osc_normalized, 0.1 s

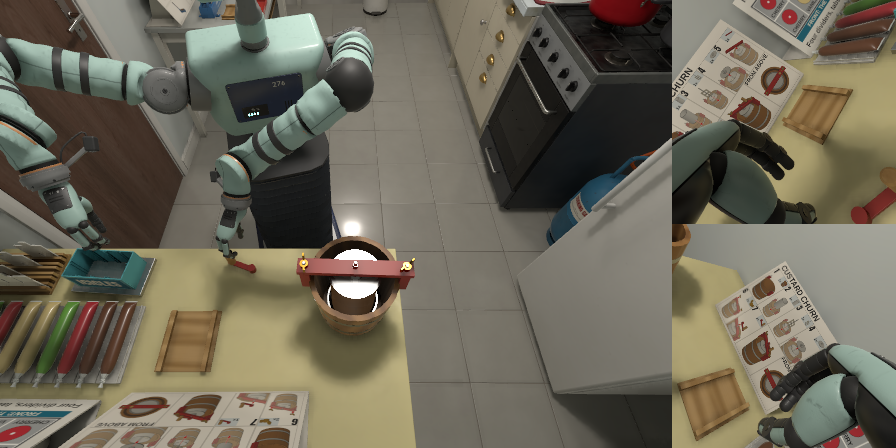R 443 -368 1092, 0 1 -100, 99 17 0, 17, tips 13 25 104, 18 54 105, 4 54 105. L 422 -160 923, 0 1 -100, -84 55 1, 35, tips 13 -16 105, 18 -63 105, 3 -63 105. Base. Camera 856 -7 1608, -52 12 -84, 26 97 -2

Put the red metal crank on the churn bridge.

[0.000, 0.000, 0.000, 0.000, 0.000, 0.000, 0.58, 0.000, 0.000, 0.000, 0.000, 0.000, 0.000, 0.000, 0.000, 0.000, -0.003, -0.001, -0.140, -0.002, 0.002, -0.018, 0.14, 0.000, 0.000, 0.000, 0.000, 0.000, 0.000, 0.000, 0.000, 0.000, 0.000, 0.000, 0.000]
